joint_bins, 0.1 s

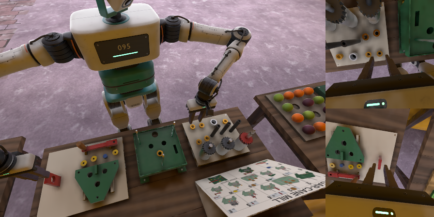R joints 86 80 -94 101 -92 82 -153, 407 -453 119, 0 0 -100, -10 -100 0, 30. L joints 86 64 -101 122 81 -79 53, 371 272 92, 0 0 -100, -10 -100 0, 43. Torso joints 387. Base. Camera 688 -46 760, -54 22 -81, 35 94 2

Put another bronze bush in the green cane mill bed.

129 128 128 128 128 129 128 59 127 126 123 126 125 133 129 85 127 128 128 128
